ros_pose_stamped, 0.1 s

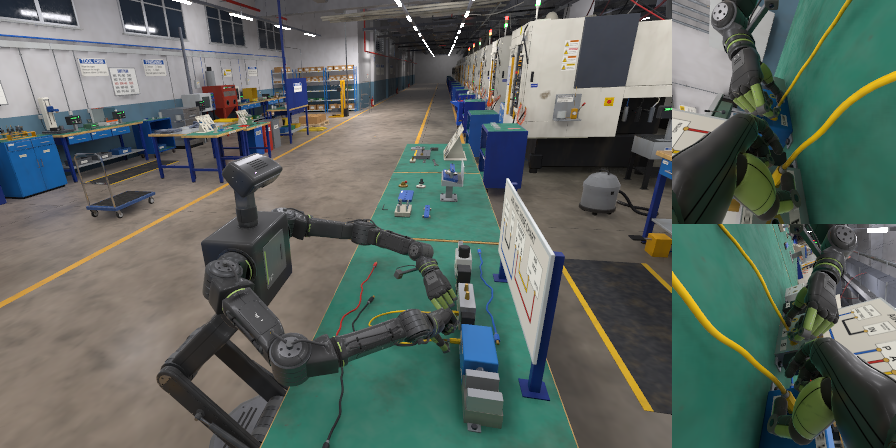R 646 -102 39, 55 21 -81, 0 97 25, 15, tips 17 26 106, 17 68 108, 6 44 74, -10 41 66, -21 39 58. L 646 21 39, 55 -21 -81, 1 97 -24, 14, tips 17 -26 106, 17 -68 108, 6 -43 74, -10 -41 65, -22 -40 58. Base. Camera 586 -1030 743, -24 90 -36, 97 24 -5
right_pose: {position: {x: 0.6457, y: -0.1019, z: 0.0386}, orientation: {x: 0.034, y: 0.950, z: 0.119, w: 0.286}}
right_gripper: {position: 0.0151}
right_thumb: {thumb_x: 0.0171, thumb_y: 0.0258, thumb_z: 0.1062}
right_index: {index_x: 0.0172, index_y: 0.0681, index_z: 0.1076}
right_middle: {middle_x: 0.0060, middle_y: 0.0436, middle_z: 0.0739}
right_ring: {ring_x: -0.0100, ring_y: 0.0405, ring_z: 0.0659}
right_little: {little_x: -0.0214, little_y: 0.0395, little_z: 0.0584}
left_pose: {position: {x: 0.6458, y: 0.0206, z: 0.0386}, orientation: {x: -0.030, y: 0.951, z: -0.118, w: 0.284}}
left_gripper: {position: 0.0142}
left_thumb: {thumb_x: 0.0174, thumb_y: -0.0263, thumb_z: 0.1062}
left_index: {index_x: 0.0172, index_y: -0.0676, index_z: 0.1077}
left_middle: {middle_x: 0.0064, middle_y: -0.0434, middle_z: 0.0744}
left_ring: {ring_x: -0.0100, ring_y: -0.0409, ring_z: 0.0654}
left_little: {little_x: -0.0218, little_y: -0.0395, little_z: 0.0583}
base: {forward: 0.0000, left: 0.0000, turn_left: 0.000}

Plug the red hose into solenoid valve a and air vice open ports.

right_pose: {position: {x: 0.6449, y: -0.1024, z: 0.0408}, orientation: {x: 0.035, y: 0.950, z: 0.119, w: 0.286}}
right_gripper: {position: 0.0149}
right_thumb: {thumb_x: 0.0172, thumb_y: 0.0255, thumb_z: 0.1067}
right_index: {index_x: 0.0173, index_y: 0.0679, index_z: 0.1076}
right_middle: {middle_x: 0.0057, middle_y: 0.0440, middle_z: 0.0734}
right_ring: {ring_x: -0.0100, ring_y: 0.0401, ring_z: 0.0659}
right_little: {little_x: -0.0209, little_y: 0.0395, little_z: 0.0592}
left_pose: {position: {x: 0.6450, y: 0.0217, z: 0.0408}, orientation: {x: -0.030, y: 0.951, z: -0.118, w: 0.284}}
left_gripper: {position: 0.0141}
left_thumb: {thumb_x: 0.0174, thumb_y: -0.0264, thumb_z: 0.1061}
left_index: {index_x: 0.0172, index_y: -0.0682, index_z: 0.1080}
left_middle: {middle_x: 0.0057, middle_y: -0.0441, middle_z: 0.0743}
left_ring: {ring_x: -0.0100, ring_y: -0.0400, ring_z: 0.0659}
left_little: {little_x: -0.0216, little_y: -0.0396, little_z: 0.0590}
base: {forward: 0.0001, left: 0.0000, turn_left: 0.000}
